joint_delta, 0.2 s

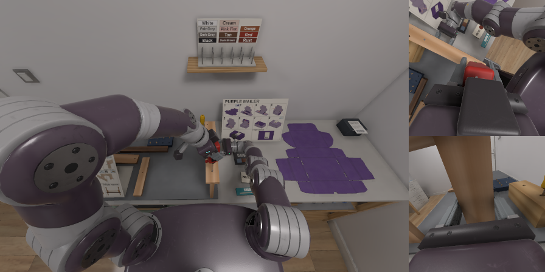R joints 10 116 6 12 -97 -97 -135, 531 -52 123, 1 100 -1, 100 -1 0, 70. L joints -31 -4 15 125 43 29 -77, 322 -52 419, 14 -46 -87, -95 -30 1, 46. Torso joints 853. Base. Head -1 53. Camera 18 -3 921, 60 -1 -80, -2 -100 0

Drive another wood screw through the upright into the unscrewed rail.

R500499502500501498500490 L499495502505501496497490 B500500500
